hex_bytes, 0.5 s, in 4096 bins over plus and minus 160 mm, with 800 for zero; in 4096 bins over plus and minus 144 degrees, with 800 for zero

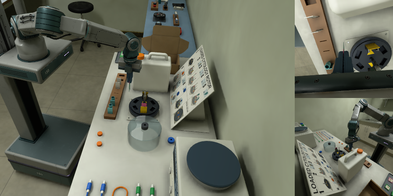R -52 721 987, -1 100 2, 98 2 -20, 0. Base. Camera 857, 4 65 76, 100 -6 0

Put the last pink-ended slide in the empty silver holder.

78E9F773C8097F252DF71800800800
